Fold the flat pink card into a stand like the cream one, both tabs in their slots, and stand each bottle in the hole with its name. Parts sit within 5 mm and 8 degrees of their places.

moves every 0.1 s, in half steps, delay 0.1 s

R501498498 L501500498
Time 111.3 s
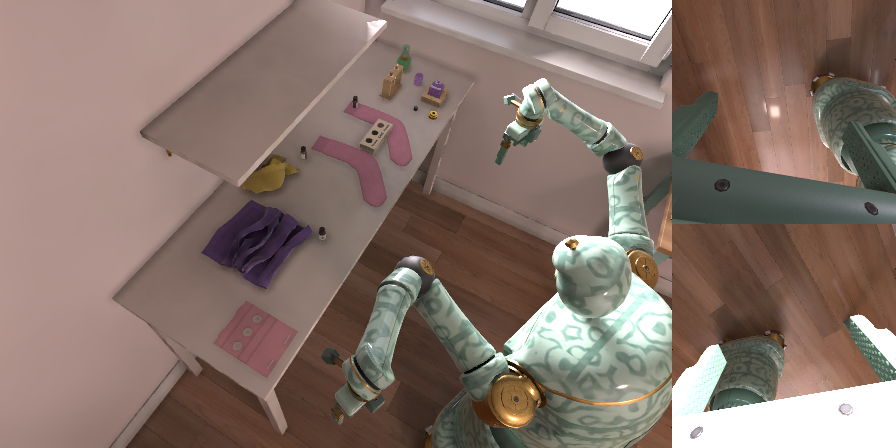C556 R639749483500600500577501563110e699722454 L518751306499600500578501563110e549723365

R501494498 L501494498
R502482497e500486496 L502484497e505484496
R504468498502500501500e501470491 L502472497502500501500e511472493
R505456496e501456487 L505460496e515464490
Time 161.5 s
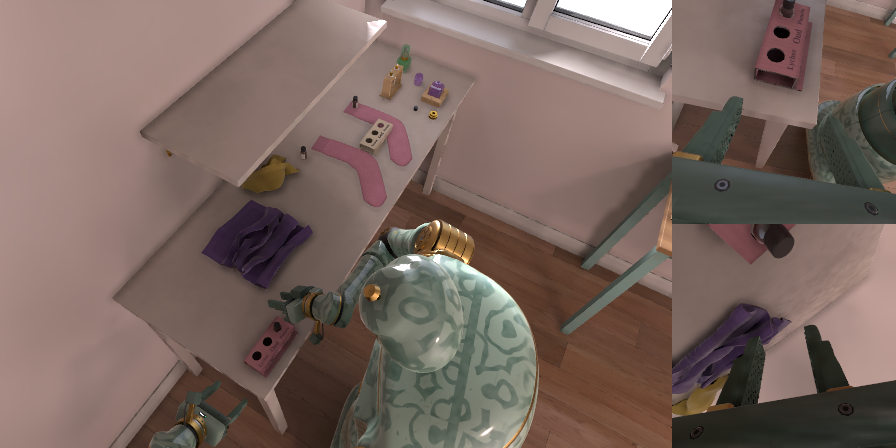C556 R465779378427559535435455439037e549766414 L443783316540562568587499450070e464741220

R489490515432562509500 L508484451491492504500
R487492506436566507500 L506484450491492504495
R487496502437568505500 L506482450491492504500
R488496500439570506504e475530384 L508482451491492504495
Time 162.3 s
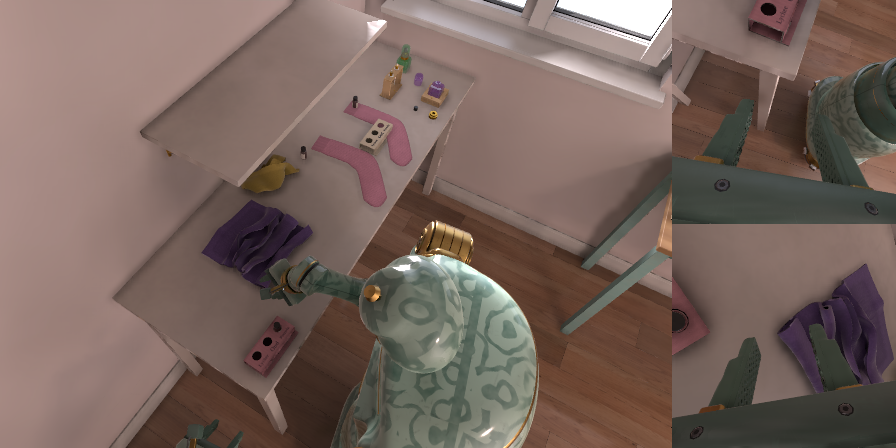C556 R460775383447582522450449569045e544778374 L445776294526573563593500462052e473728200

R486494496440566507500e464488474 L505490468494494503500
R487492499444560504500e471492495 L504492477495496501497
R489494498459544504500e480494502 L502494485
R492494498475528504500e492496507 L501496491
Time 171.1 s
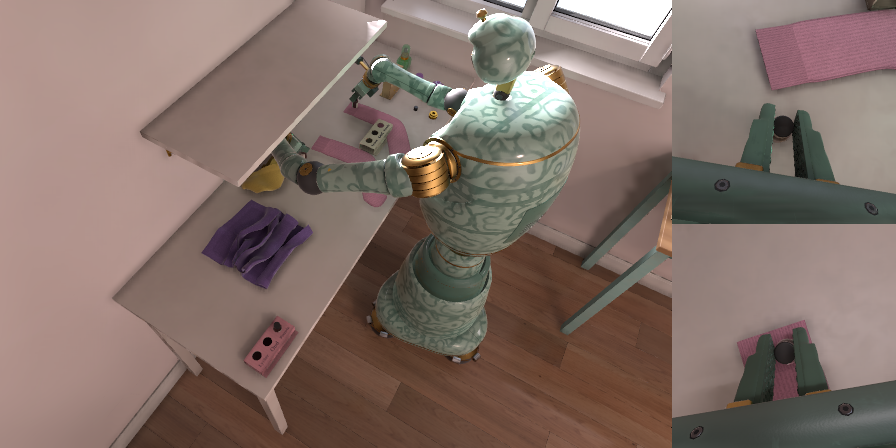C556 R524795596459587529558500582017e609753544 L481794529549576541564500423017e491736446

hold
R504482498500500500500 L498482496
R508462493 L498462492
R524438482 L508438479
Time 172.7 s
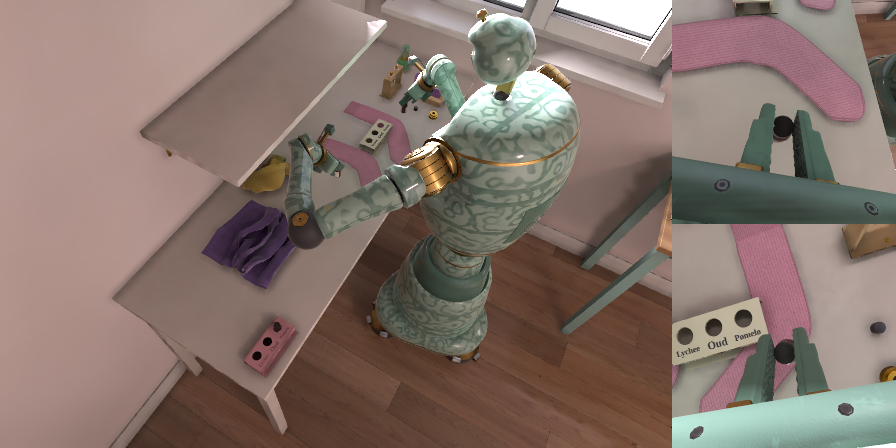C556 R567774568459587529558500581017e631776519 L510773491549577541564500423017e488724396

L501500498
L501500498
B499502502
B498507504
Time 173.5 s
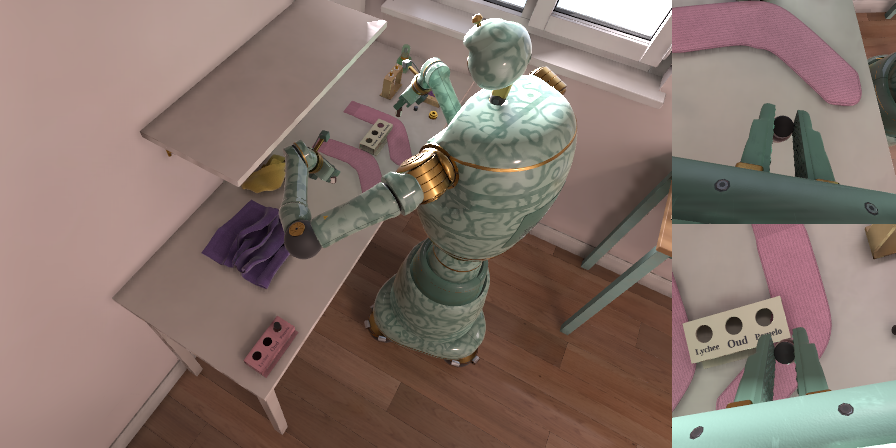C556 R559774560459587528555500583017e624776513 L504773482548577543567500425017e486724386

B492529517
B491533520
B490536522
B489539524
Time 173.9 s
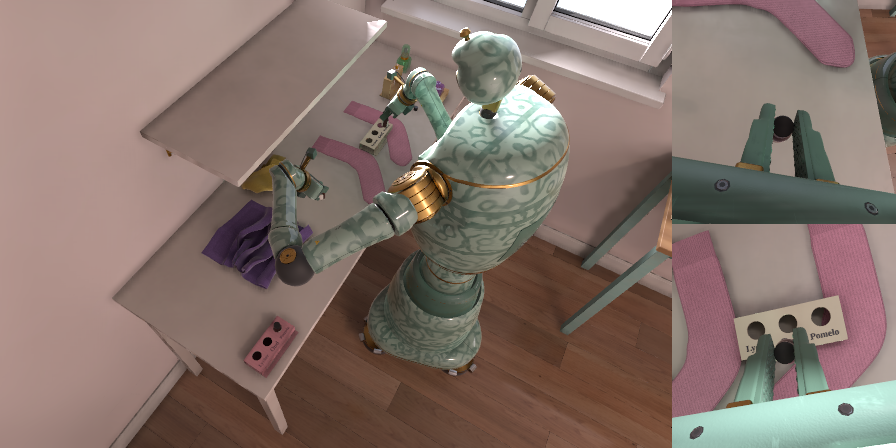C556 R544774544457587525550500586017e612776501 L494773462545577546571500429017e481724366

B489542526
B488544527
B487546528
B487548529
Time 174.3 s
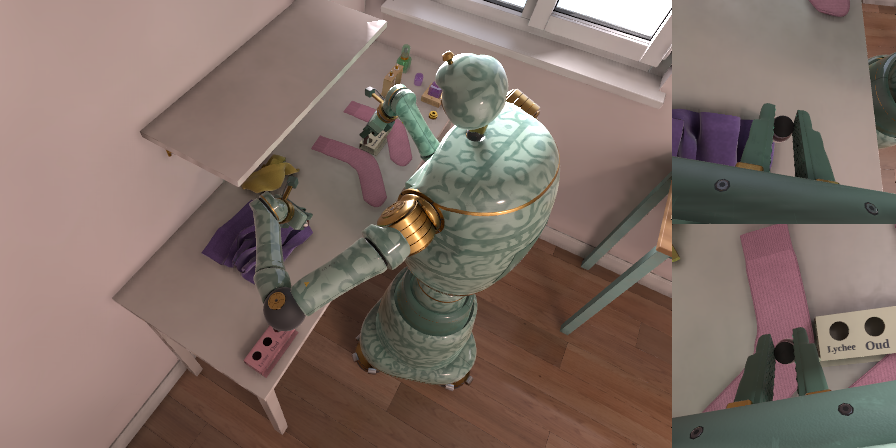C556 R528774524455587522544500590017e601776489 L484773439542577549576500435017e478724345

B487549530
B486549530
B486549530
B486548530
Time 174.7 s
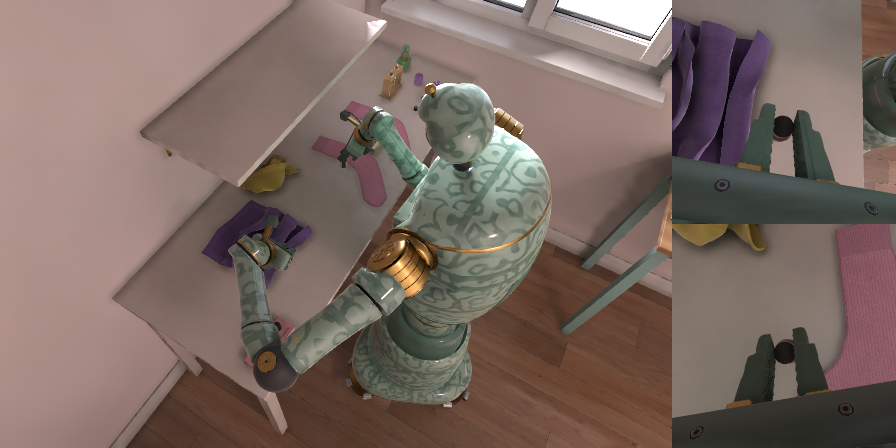C556 R509774497454587518535500594017e585776468 L473773408537576553582500442017e476724315

B487547529
B487547528
B488545527
B488542526
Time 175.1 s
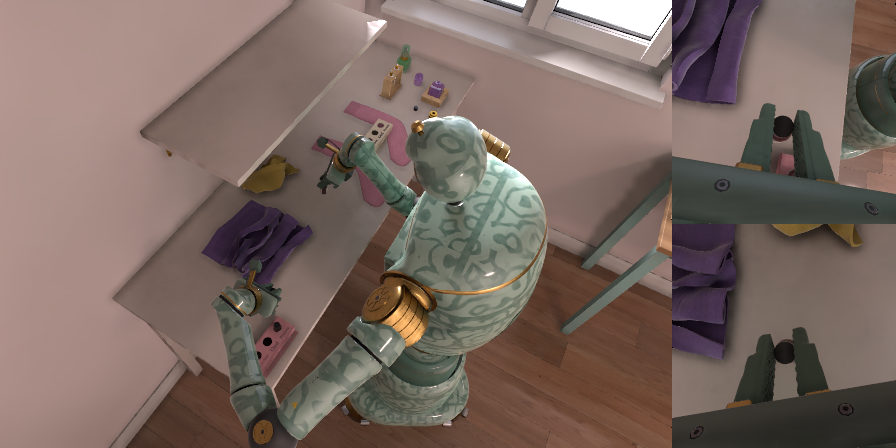C556 R491774465452587513526500597017e568776442 L464773373532576556587500450017e477724277

B489540525
B490537523
B491534521
B492530518
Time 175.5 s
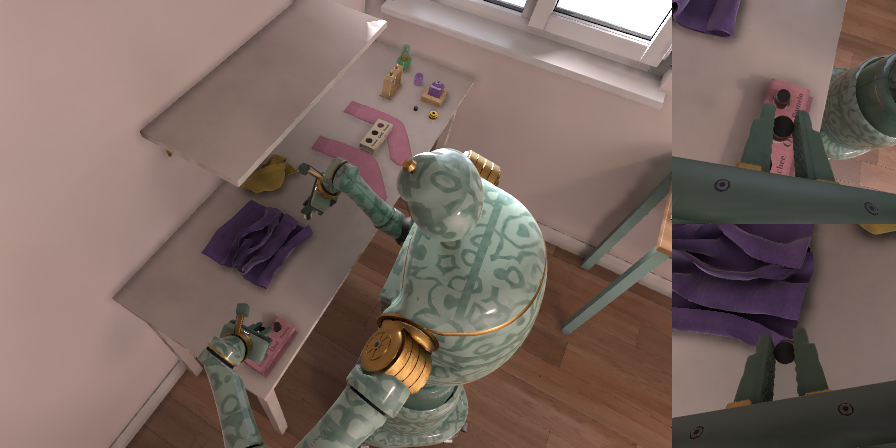C556 R482774444451587510520500598017e561776428 L461773351528576558590500456017e480724258

B493526515
B494522513
B495517511
B497512508
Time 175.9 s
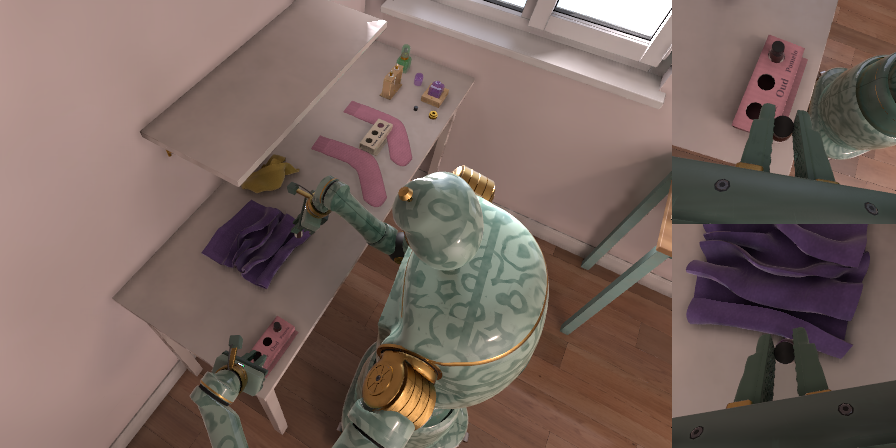C556 R476774429451587508515500599017e555776415 L459773335525576559592500460017e482724242

B498508505
hold
hold
hold
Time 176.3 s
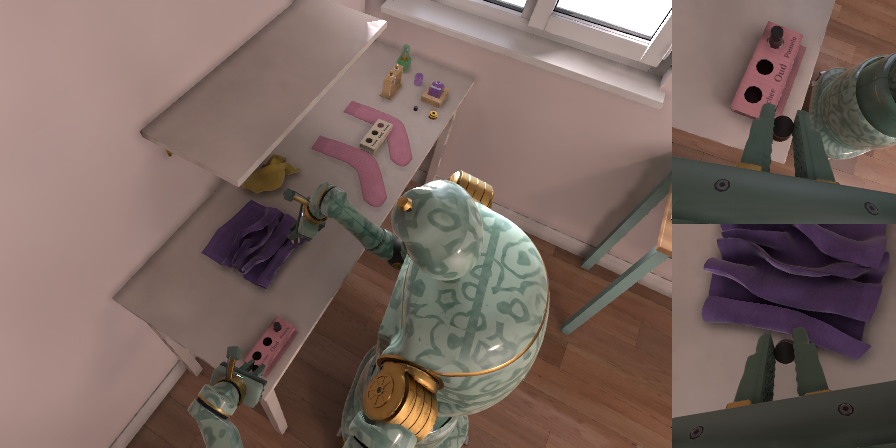C556 R474774425451587507514500599017e553776411 L459773330525576560592500462017e484724236

hold
hold
R497498482500494500500 L501500498
R494500459500486500500 L502500497500502500500
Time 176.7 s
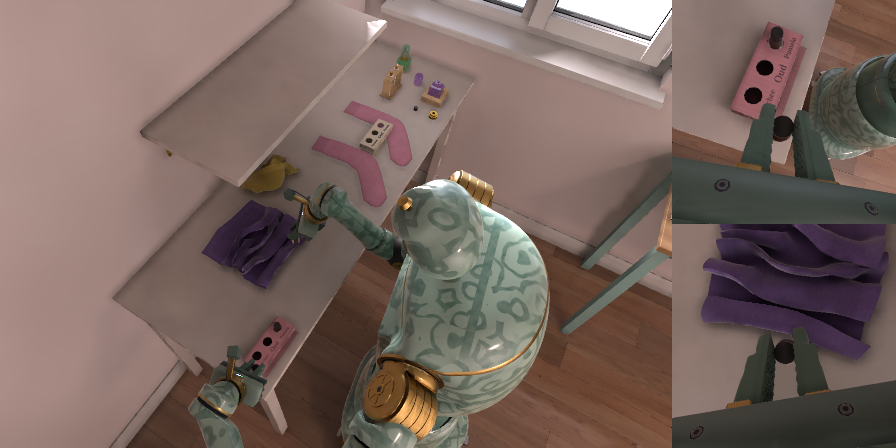C556 R474774425451587507513500599017e553776411 L459773331525576559592500461017e484724236

R487500427500472500500 L501500491
R481500398500462500500 L501500487500504500500
R479500381500456500500 L503500483500506500500
R479500374498454499500 L503502479500506500500
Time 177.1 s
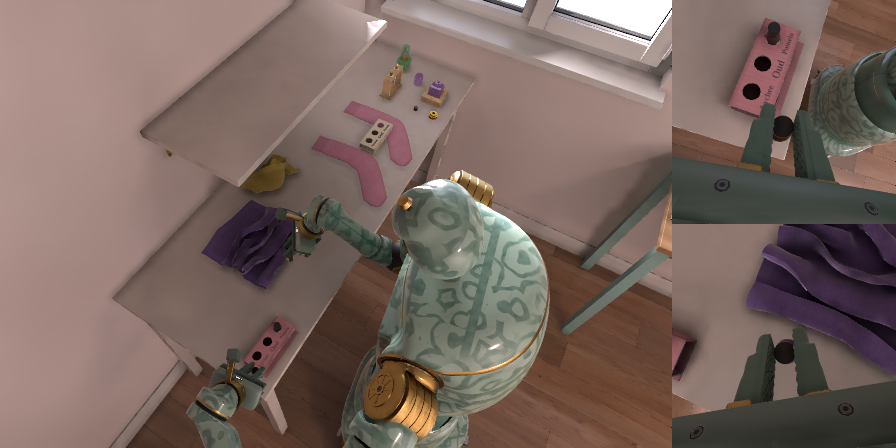C556 R470774406450587496490499600017e552775407 L459774328526576559591500459017e484723236

R480500372497452501500 L503504471500506500500
R479500374497452501500 L504504470500508500500
R479500374498452499500 L504504470500510500500
R480502375500454500500e455476497 L504504470498510499500
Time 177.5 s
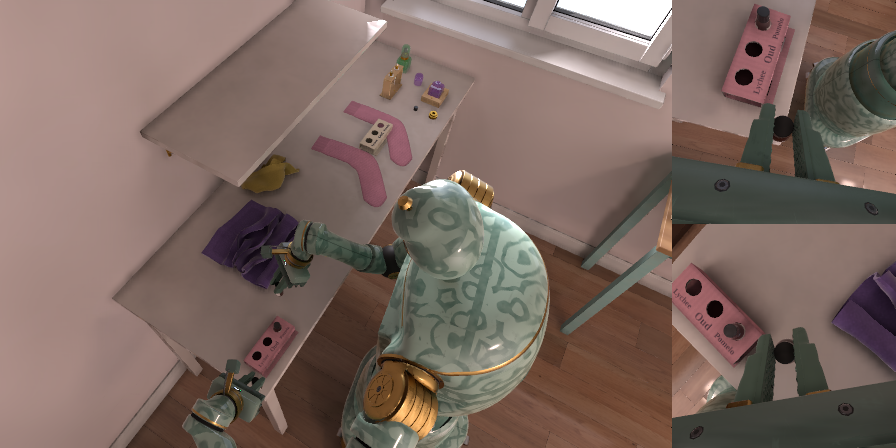C556 R464774375457587476452500587017e543772401 L459775322530576557588500453017e486720233

R482506381499456502500e453474509 L503502471498508499500
R484514393497460501500 L501502478500506500500
R489532428498474499500 L503502483500506500500
R494544466498488499500 L502502485
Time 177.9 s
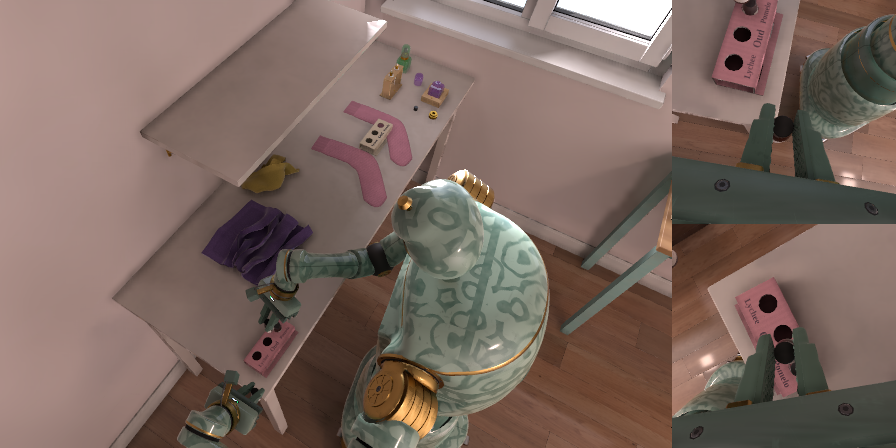C556 R460778353465587465429500571017e535767400 L460775316533576555586500448017e487719231

R497538489 L501500491500502500500
R498526499499500502500 L502500497
R500512500
L501498498
